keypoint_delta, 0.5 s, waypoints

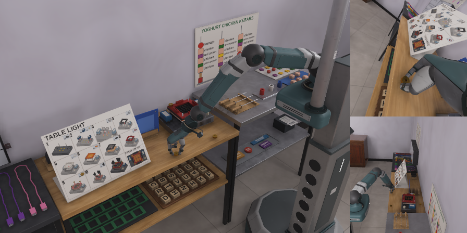R -28 1010 1239, 0 100 0, -99 0 -16, 10, tips 15 28 124, 15 62 125, 6 44 68. Base. Camera 1033, -2 54 84, 100 3 0

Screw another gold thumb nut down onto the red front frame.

R561356600490499496509499505t501514496i502488496m500501496
